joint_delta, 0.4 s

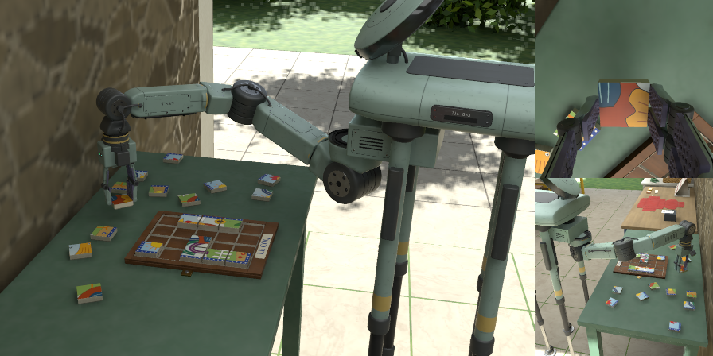R joints 24 110 -90 76 -71 95 92, 794 157 910, 0 0 -100, -64 -77 0, 49. Torso joints 574. Base. Camera -66 1531 1676, 29 -87 -41, -94 -33 2

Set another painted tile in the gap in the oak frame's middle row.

R557489569640499520251491 B500500500
